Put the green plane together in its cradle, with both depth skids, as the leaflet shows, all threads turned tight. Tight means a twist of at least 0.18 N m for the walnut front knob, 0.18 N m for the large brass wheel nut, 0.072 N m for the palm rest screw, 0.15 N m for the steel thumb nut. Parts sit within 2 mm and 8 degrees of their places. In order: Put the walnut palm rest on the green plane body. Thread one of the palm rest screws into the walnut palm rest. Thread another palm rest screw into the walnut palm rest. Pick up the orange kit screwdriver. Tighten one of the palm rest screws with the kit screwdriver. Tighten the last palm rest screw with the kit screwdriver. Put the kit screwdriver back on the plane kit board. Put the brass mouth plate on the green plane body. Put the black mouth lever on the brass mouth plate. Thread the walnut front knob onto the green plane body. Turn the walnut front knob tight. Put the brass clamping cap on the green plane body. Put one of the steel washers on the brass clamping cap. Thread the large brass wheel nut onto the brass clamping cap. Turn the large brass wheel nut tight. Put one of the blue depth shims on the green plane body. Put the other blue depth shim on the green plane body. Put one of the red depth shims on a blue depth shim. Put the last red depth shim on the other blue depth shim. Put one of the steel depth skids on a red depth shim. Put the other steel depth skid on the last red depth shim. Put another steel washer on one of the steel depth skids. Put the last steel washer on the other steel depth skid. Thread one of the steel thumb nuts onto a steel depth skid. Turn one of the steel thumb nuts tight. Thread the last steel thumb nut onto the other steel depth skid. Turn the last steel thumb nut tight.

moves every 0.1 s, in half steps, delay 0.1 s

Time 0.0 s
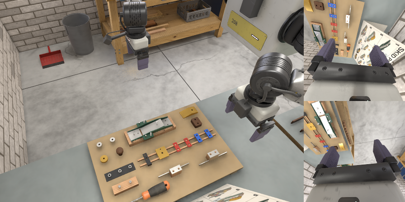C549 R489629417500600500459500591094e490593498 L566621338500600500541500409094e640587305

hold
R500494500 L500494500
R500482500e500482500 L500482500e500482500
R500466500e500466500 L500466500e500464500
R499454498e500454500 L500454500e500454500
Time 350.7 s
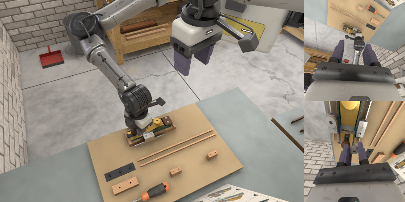C549 R495673366500600500589500454021e445604428 L525576347500600500421500439052e602531321

R546516507500396498500
R536522507500400498500
R522522504500422500500e508492477
R510518501500448500500
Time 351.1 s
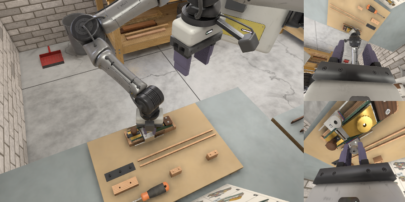C549 R502677367500600500599500513021e447603422 L525576347500600500421500439052e602531321

R500510500500474500500
hold
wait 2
R500500500500500500500
hold
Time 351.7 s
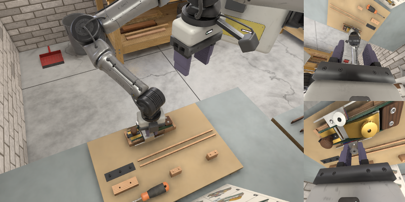C549 R502678367500600500597500524021e447603421 L525576347500600500421500439052e602531321

hold
R500506500
R500510500
R500508500
R500506500
hold
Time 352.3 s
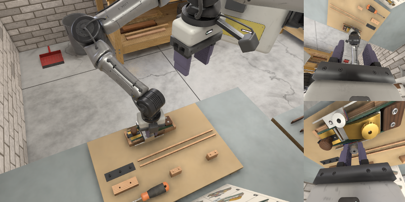C549 R502680367500600500597500524021e448604421 L525576347500600500421500439052e602531321

hold
R500504500500548500490
R500504500500598500500
R500504500500618500500
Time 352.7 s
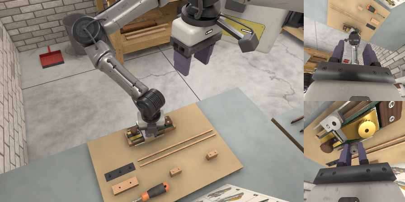C549 R502680367500600500598500479021e448607423 L524576347500600500421500439052e602531321

R500504500500620500500
R500504500500622500500
R500504500500622500500
R500504502500622500500
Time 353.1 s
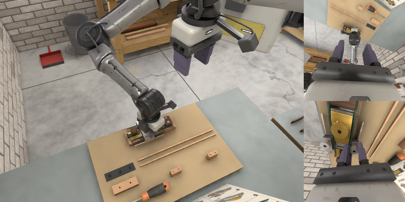C549 R502680367500600500554500416020e449614427 L524576347500600500421500439052e602531321

R500504502500620500500
R500504502500620500500e511528517
R500504502500620500500
R502504500500622500500
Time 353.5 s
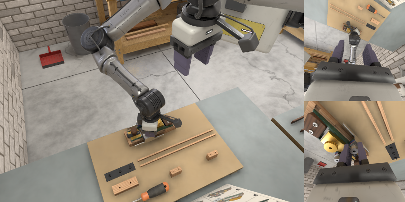C549 R502680368500600500468500405020e452620431 L524576347500600500421500439052e602531321

R502504500500622500500
R502504500500620500500
R502504500500620500500
R502504500500622500500
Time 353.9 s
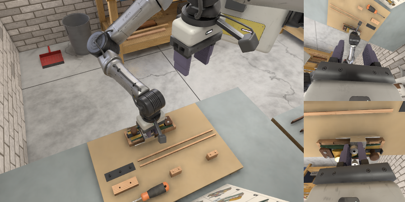C549 R502680368500600501406500466020e456628435 L524576347500600500421500439052e602531321

R502504500498622500500e523536516
R502504500498622500500
R502504500500620500500
R502504500500620500500
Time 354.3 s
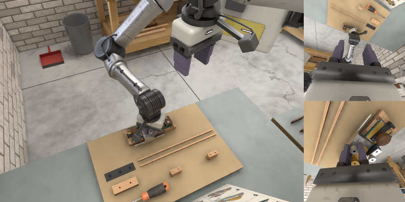C549 R502680368500600500415500552020e461636438 L525576347500600500421500439052e602531321

R502504498500620500500
R502504498500622500500e537538515
R502504498498622500500
R502504498498622500500
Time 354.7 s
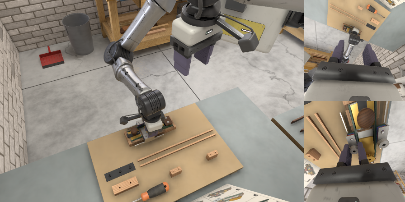C549 R502680368500600500499500600020e469645442 L524576347500600500421500439052e602531321

R502504498500612500510
R502504498500570500506
R502504500498526500500
hold
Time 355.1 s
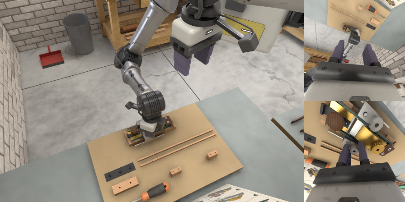C549 R503681367500600500540500592026e477651443 L525576347500600500421500439052e602531321

hold
R498498500
hold
hold
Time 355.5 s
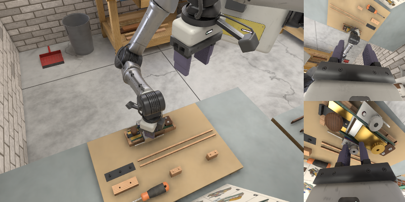C549 R502681368500600500540500592026e477651444 L525576347500600500421500439052e602531321

hold
R500500500500450500500e473480492
R500500500500400500500
R496500500500382500500
R498500500502382500500
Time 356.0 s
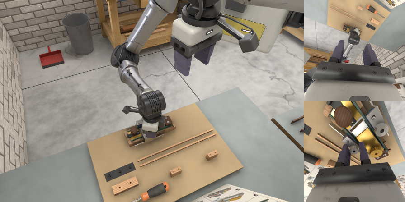C549 R502681368500600499483500599026e469645442 L524576347500600500421500439052e602531321

R500500500502382500500
R500500500500380498500e459456481
R500500500500380498500
R498498500500382500500
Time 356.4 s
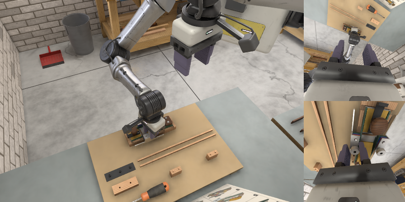C549 R502681368500600500418500557026e460636438 L525576347500600500421500439052e602531321

R500498500500382500500
R500500500500380500500
R500500500502382500500
R500500500502382500500
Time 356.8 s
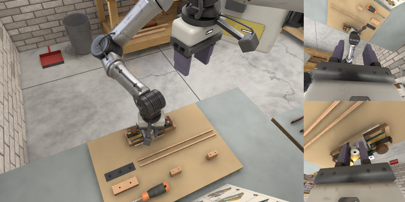C549 R502681368500600500404500472026e455628434 L525576347500600500421500439052e602531321

R500498500500382500500e479460480
R500498500500382500500
R498500500500382500500
R500500500500380500500
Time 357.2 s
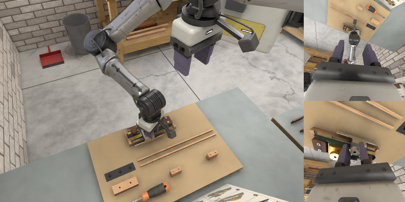C549 R502680368500600500461500408026e452620430 L524576347500600500421500439052e602531321

R500500500500380500500
R500500500500380500500
R500500500500380500500
R500498500500382500500
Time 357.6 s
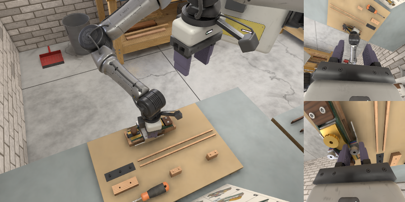C549 R502681368500600500548500412026e449613427 L525576347500600500421500439052e602531321

R500498500502382500500
R498500500502380500500e494462477
R500500498500380500500
R500498498500390500483
